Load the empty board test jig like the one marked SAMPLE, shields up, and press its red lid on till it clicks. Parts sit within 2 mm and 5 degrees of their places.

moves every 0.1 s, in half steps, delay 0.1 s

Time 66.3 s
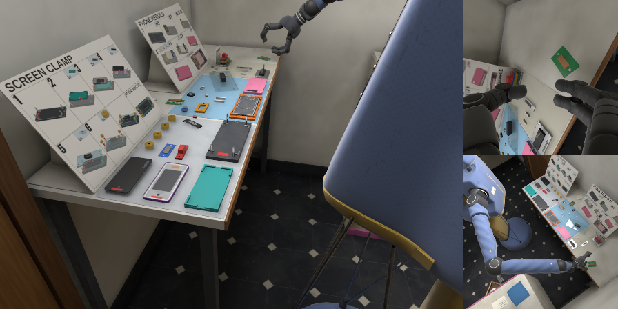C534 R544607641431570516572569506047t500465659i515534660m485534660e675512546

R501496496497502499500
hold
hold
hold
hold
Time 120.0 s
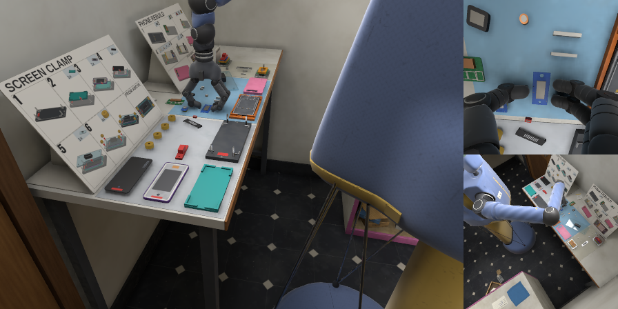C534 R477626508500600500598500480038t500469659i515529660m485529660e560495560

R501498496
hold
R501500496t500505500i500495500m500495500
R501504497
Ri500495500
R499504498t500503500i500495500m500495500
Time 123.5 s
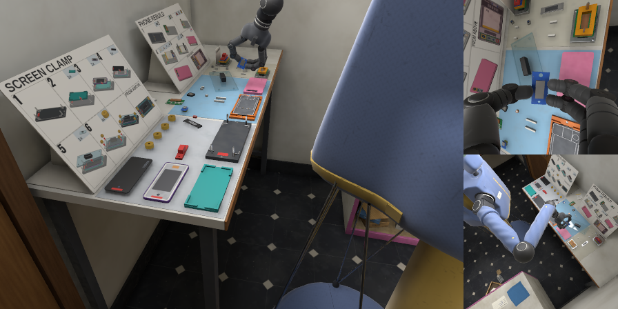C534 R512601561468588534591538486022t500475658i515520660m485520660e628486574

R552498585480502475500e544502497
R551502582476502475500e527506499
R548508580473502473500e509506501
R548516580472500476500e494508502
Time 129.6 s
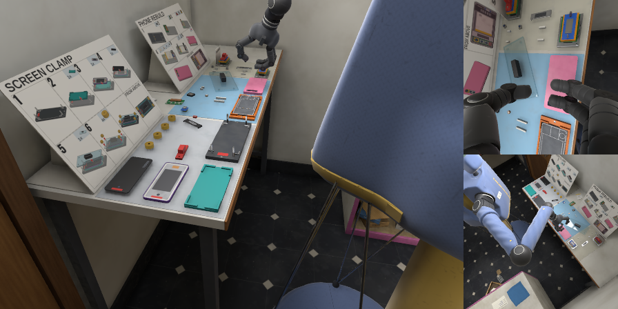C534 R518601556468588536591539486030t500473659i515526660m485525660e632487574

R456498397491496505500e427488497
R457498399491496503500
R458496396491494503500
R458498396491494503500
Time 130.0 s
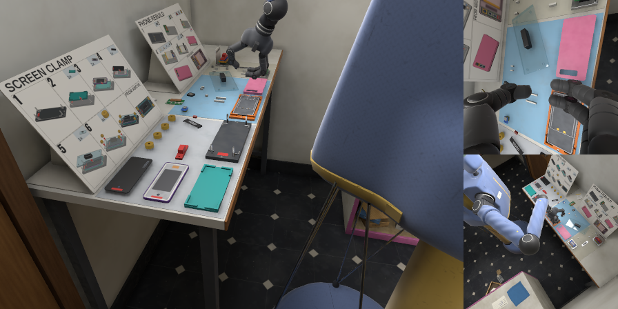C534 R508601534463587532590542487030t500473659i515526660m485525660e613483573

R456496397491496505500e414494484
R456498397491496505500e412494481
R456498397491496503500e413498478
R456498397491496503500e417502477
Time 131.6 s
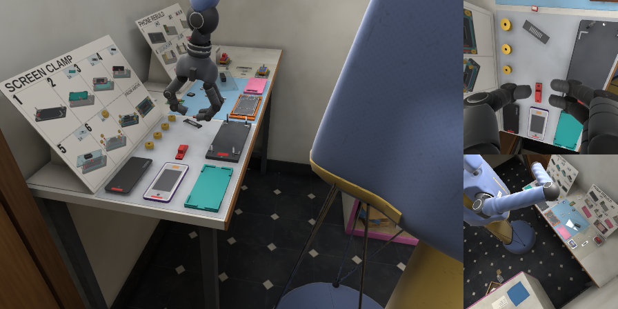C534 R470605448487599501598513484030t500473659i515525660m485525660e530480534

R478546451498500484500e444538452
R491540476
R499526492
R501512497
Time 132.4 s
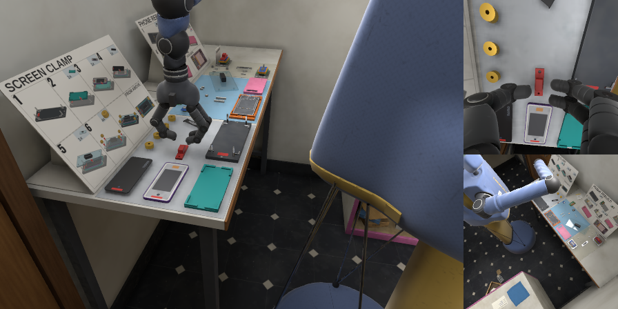C534 R465616437500600500599500484030t500473659i515525660m485525660e516488522

R496522495500496500500
R496530495
R499530496
R501528497
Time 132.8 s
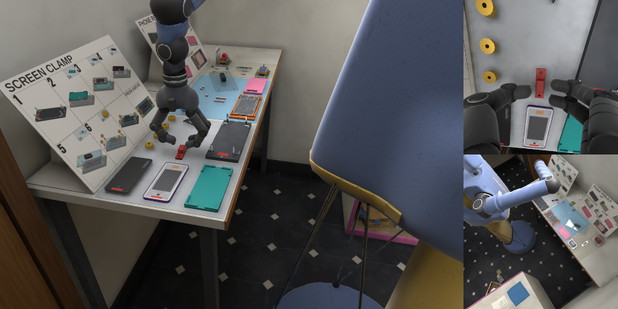C534 R465620437500600500599500486030t500473659i515525660m485525660e515491522

R501524497
R501514496
hold
R499498498
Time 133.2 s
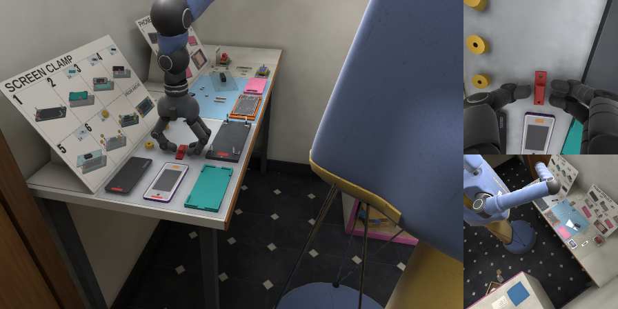C534 R465625437500600500599500486030t500473659i515525660m485525660e514495522

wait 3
Rt500505500i500495500m500495500
hold
Ri500495500m500495500
Rt500503499i500495500m500495500
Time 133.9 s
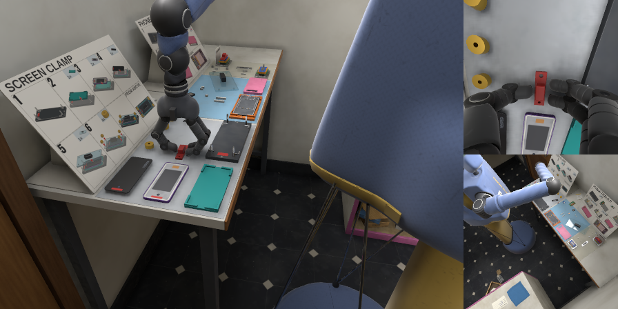C534 R465625437500600500599500486024t500476659i515522660m485522660e514495522

Rt500503499i500495500m500495500
Rt500503500i500495500m500495500
Rt500503500i500495500m500495500
Rt500499500i500495500m500495500
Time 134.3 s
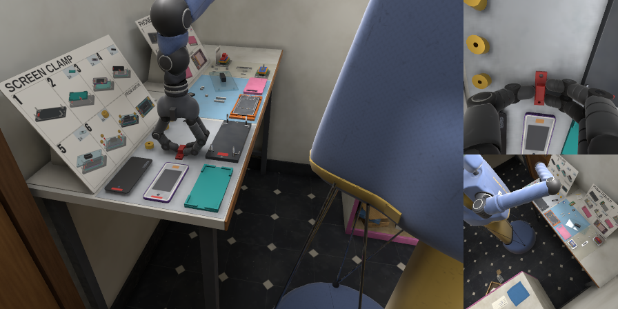C534 R465625437500600500599500486015t500480659i515517660m485517660e514495522

Rt500501499i500499499m500499499
Rt500505497i500497498m500497498
Rt500509495i500495496m500495496
Rt500509495
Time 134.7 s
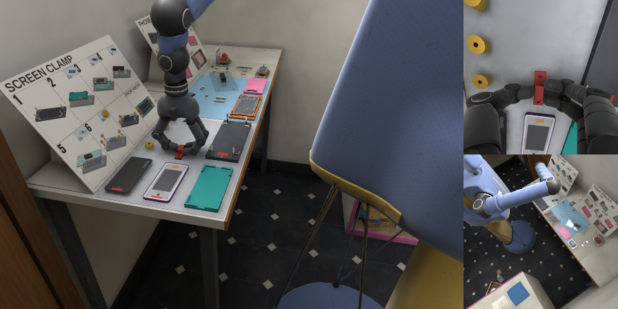C534 R465625437500600500599500486013t500480658i515515660m485515660e514495522

Rt500510495i500492496m500492496
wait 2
R501482497
R502462499501500502500
R507440508502500510500
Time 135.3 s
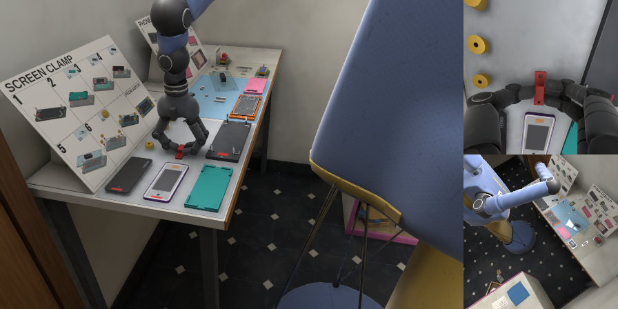C534 R465624437500600500599500486013t500480658i515515660m485515660e515494522

R514426522500500519500e548446538
R526424548501500527500
R537432567504502535500
R543450582505502537500
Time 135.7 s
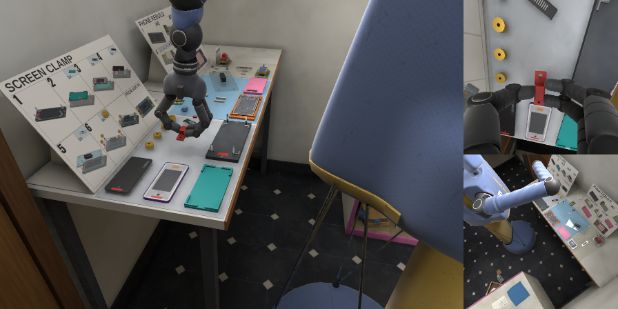C534 R467610442487599501598513486013t500480658i515515660m485515660e524483530

R545466588508502535500
R546480592512502532500e599490575
R546488592512502528500e596498565
R545494596512504517500e595504562
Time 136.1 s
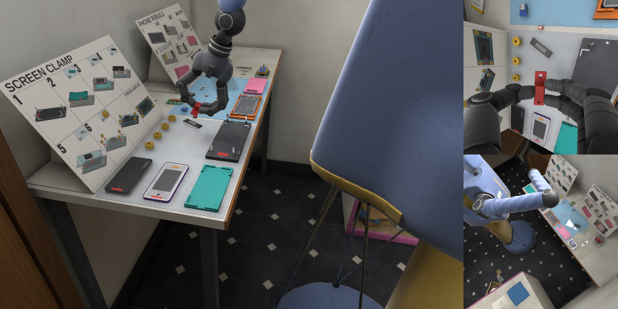C534 R476602462461592506591539486013t500480658i515515660m485515660e545478547

R546496598513504506500e592506556
R543498597511504500500e592504548
R543498597509506497500
R543498597511506494500
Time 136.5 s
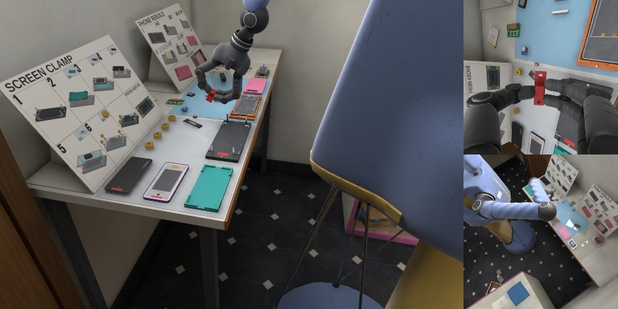C534 R486601483455588515587547488013t500480658i515515660m485515660e565479559

R543498597511504494500
R543498597509504497500e602508535
R544498599509504497500e602506529
R543496597511504494500
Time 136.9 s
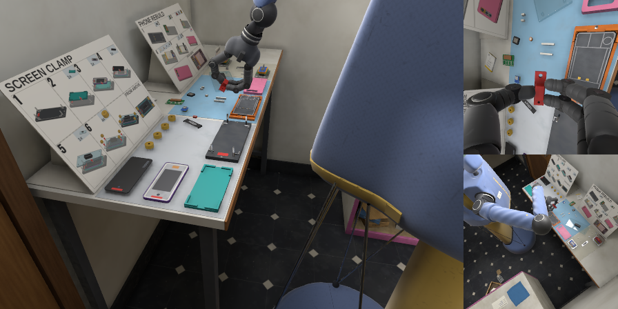C534 R495601505458588522588545488013t500480658i515515660m485515660e586480567

R543496597509506495500
R543496597509506497500e601516521
R544498599509504497500e601514515
R543498597509504495500
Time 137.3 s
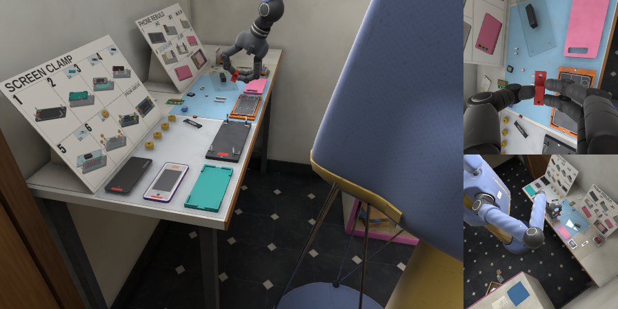C534 R505601527462588528589543488013t500480658i515515660m485515660e607482572

R543498597509504495500
R543496597508504493500
R543496597503504490500e583510500
R542496598494504483500
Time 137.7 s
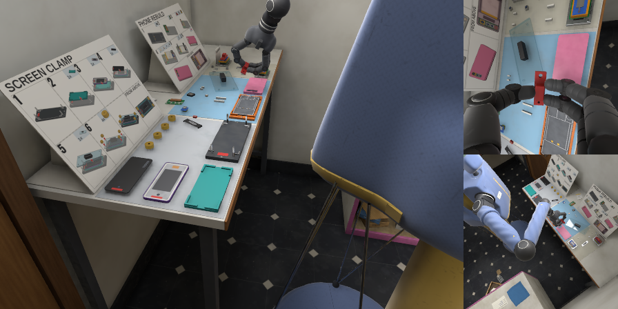C534 R515601549466588534591540488013t500480658i515515660m485515660e627485574

R540496600486504478500
R540500598478504474500
R537502597476502475500e516502498
R536506595472502476500
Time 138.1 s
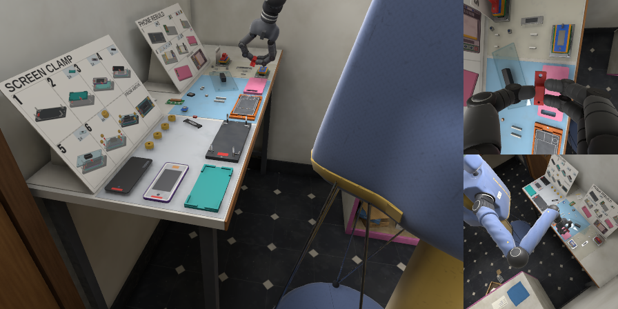C534 R524602570480595525595524482013t500480658i515515660m485515660e640486573

R536514593472502476500
R534526583476502481500
R528534566483500487500
R521536539488500491500e479516506
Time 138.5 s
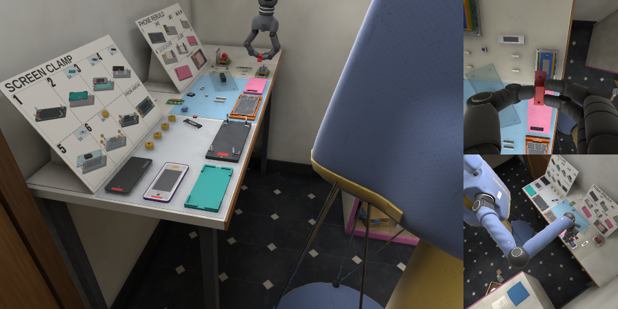C534 R532606590496600505598505479013t500480658i515515660m485515660e638488574

R509530518
R501518504
R501508497
hold
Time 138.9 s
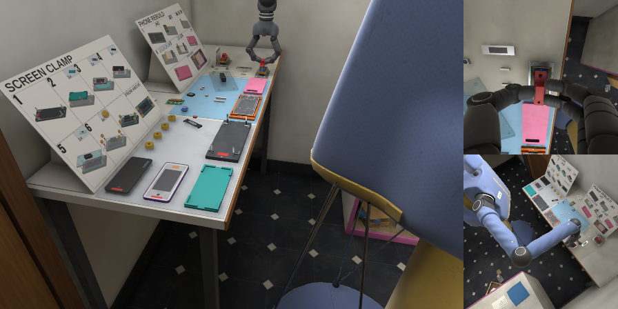C534 R535613596500600499598500479013t500480658i515515660m485515660e635490575

hold
hold
hold
R502500499
R502504499
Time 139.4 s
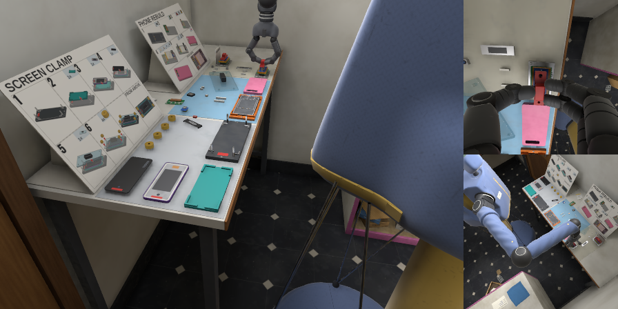C534 R535613596500600500598500478013t500480658i515515660m485515660e635490575

R501506497
R499506498
R499506498
R501508496
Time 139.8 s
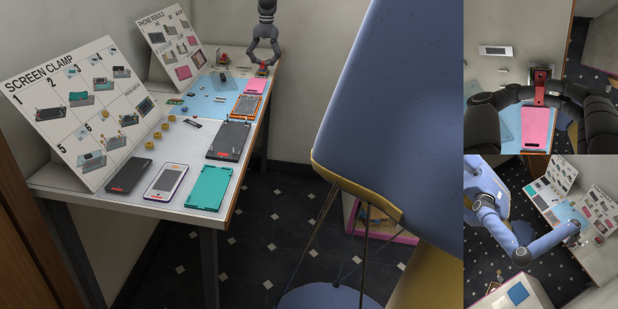C534 R535615596500600500598500478013t500480658i515515660m485515660e635491575

R501508496
R499508496
R499508498
R499508498
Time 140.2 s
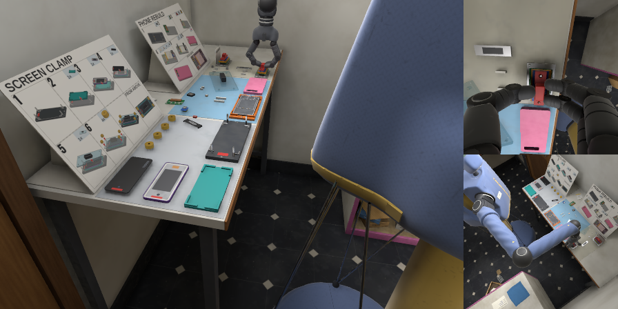C534 R535617596500600500598500478013t500480658i515515660m485515660e634492575

R501512497
R501514497
hold
R499498498
hold
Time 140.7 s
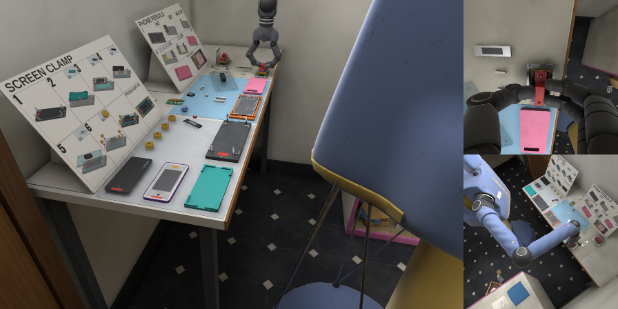C534 R535618596500600500598500478013t500480658i515516660m485516660e634493575

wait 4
R499496496
R499494496
hold
hold
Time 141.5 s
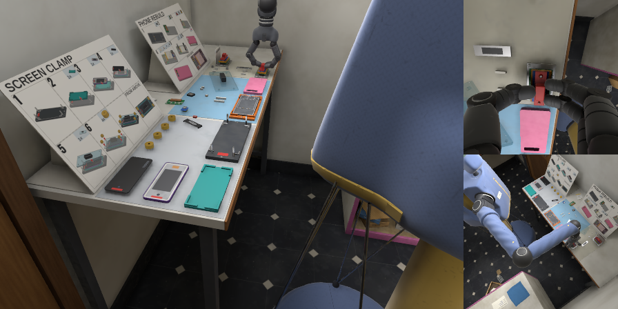C534 R535618596500600500598500478013t500481658i515516660m485516660e634493575

hold
R499492496
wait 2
R499494496t500505498i500496498m500495498
R499496496t500499500i500499500m500499500
Rt500498500i500502500m500502500
Rt500497500i500503500m500503500
Rt500496500i500504500m500504500
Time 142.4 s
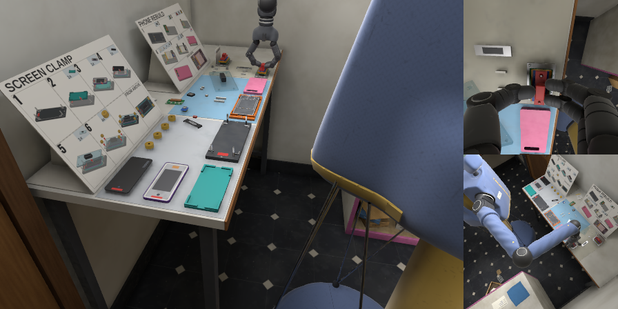C534 R535618596500600500598500478015t500479659i515517661m485517661e634493575

Rt500493500i500509500m500509500
R501496497t500486501i500515499m500515499
R501492497t500489501
R501478497
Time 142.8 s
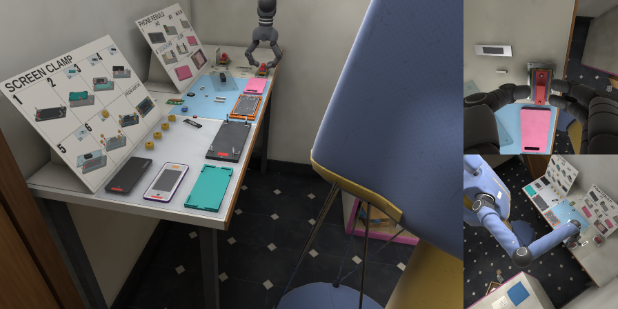C534 R535617596500600500598500478036t500469659i515528660m485528660e634493575

R501462497
R502440495505500502500
R504426492510500505500t500500499
R506428487520500510500e547476489
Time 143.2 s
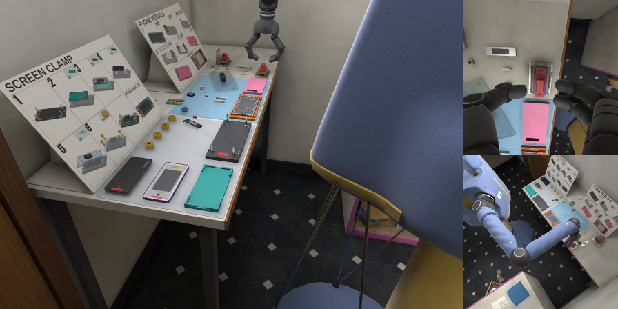C534 R535608596498600502598502478046t500465660i515533660m485533660e637490574

R507442485529500515500e562486488
R508450482531500516500e568494488
R508452482531500516500e562500488
R507454483530500517500e557502488
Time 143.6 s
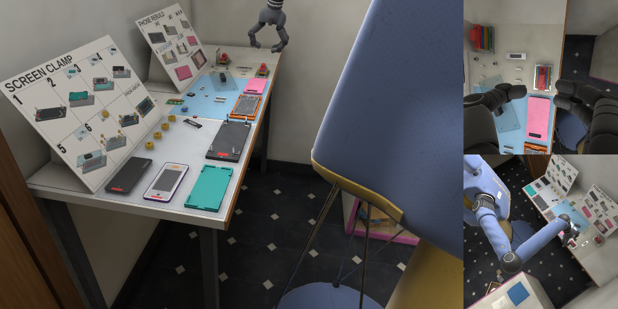C534 R536596594488597522597517480046t500465659i515533660m485533660e649486572

R507458483527500516500
R505464485522500513500
R502474489516500509500
R502486493510502505500
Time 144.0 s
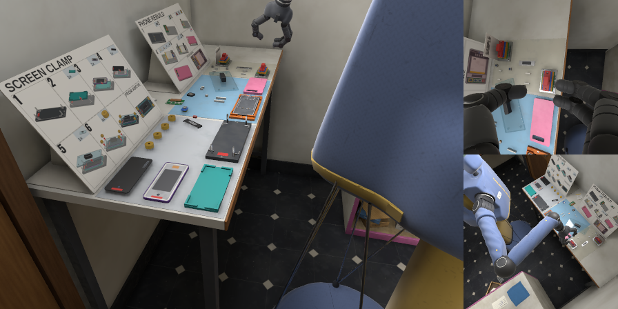C534 R537588591478589539594530485046t500465659i515533660m485533660e660486569

R501494496
hold
hold
hold
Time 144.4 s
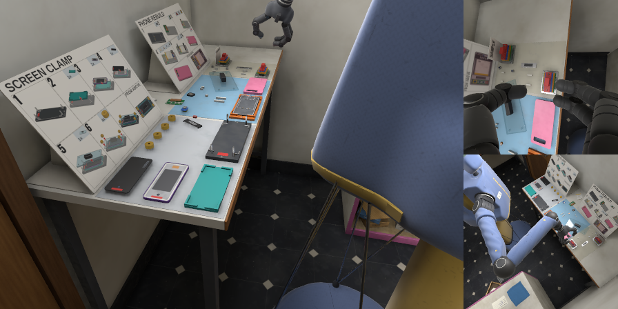C534 R538587591477588542594532485046t500465659i515533660m485533660e661486569

hold
hold
hold
hold
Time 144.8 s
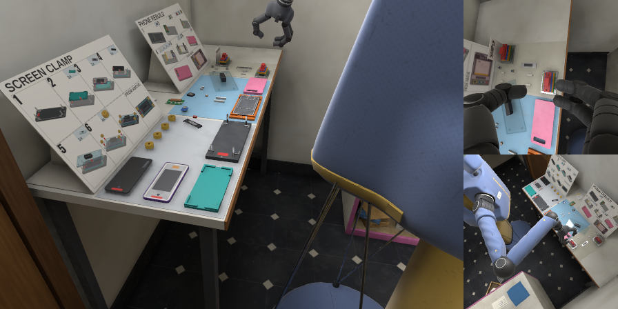C534 R538587591477588542594532485046t500465659i515533660m485533660e661486569

hold
hold
hold
hold
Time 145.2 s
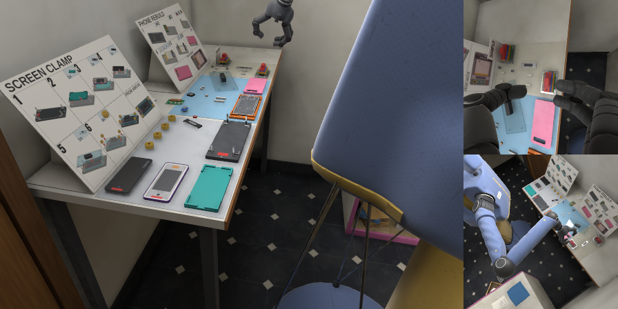C534 R538587591477588542594532485046t500465659i515533660m485533660e661486569

done
